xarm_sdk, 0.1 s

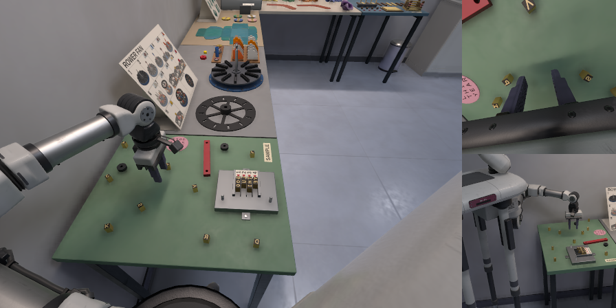R 701 -66 68, -1 0 -100, -80 60 1, 40. Base. Camera 239 -41 573, 60 -35 -72, -51 -86 0
arm.set_servo_cartesian([701.4, -65.9, 68.2, 179.6, -0.5, -127.0])
arm.set_gripper_position(313)
base.move(0.0, 0.0, 0.0)

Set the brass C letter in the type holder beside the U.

arm.set_servo_cartesian([740.5, -17.6, 68.4, 179.6, -0.5, -107.2])
base.move(-0.1, -0.1, 0.0)
